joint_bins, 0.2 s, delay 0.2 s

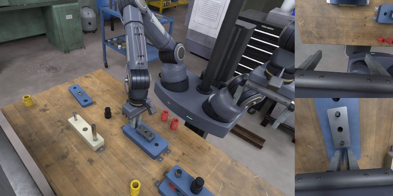R joints -4 43 26 102 -45 56 -34, 440 -51 51, 2 0 -100, 100 0 2, 19. L joints -22 -14 -12 105 -23 92 10, 292 288 290, 0 0 -100, 0 -100 0, 110. Torso joints 535. Base. Camera 806 318 636, -58 -50 -64, -71 70 9

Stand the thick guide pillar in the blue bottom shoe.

128 127 129 127 129 130 127 0 128 128 128 128 128 128 128 255 128 128 128 128
